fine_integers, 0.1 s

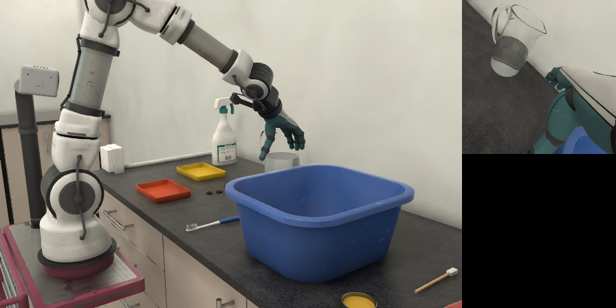R 807 -188 166, 1 0 -100, 97 26 1, 96, tips 15 -29 113, 21 122 114, 4 123 115, -12 123 111. Camera 46 -1088 445, 54 81 -23, 83 -56 -2
80717,-18828,16564,19038,24869,142,9600,1491,-2866,11327,2105,12216,11367,404,12282,11496,-1242,12334,11086

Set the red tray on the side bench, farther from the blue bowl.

80487,-14172,13601,19845,24131,142,9600,1483,-2889,11311,2100,12232,11390,406,12321,11510,-1245,12325,11094
